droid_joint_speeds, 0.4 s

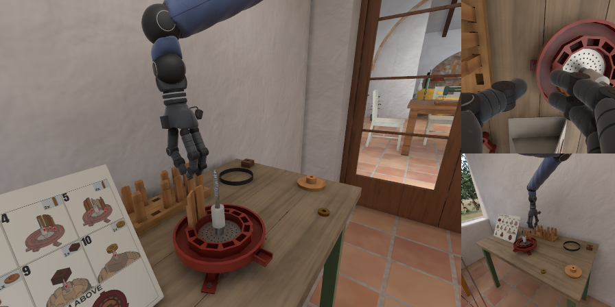R joints 89 49 -114 97 -68 2 -19, 719 -364 194, -10 4 -99, -91 40 10, 26, tips 0 -25 176, 15 23 179, -15 24 179. Torso joints 924. Base. Camera 427 132 418, 30 -90 -31, -95 -30 -5

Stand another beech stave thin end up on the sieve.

[-0.07, -0.11, -0.08, -0.63, 0.13, 0.15, -0.51, 0.82, 0.000, 0.000, 0.000, 0.000, 0.000, 0.000, 0.000, 0.000, 0.000, -0.002, 0.000, 0.000, 0.000]
